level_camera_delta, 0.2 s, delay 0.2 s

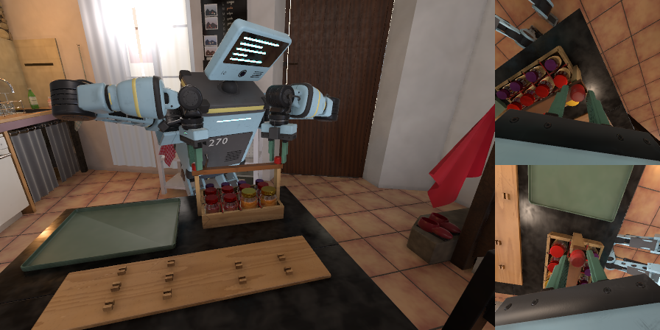R -169 239 680, -1 100 1, -62 -1 79, 34. L 104 239 740, 1 100 -1, 86 -1 -51, 34. Base. Camera 1172, 0 33 94, 100 1 0

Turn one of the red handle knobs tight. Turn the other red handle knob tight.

R500501500500437500500 L499499501499436501500 B500500500
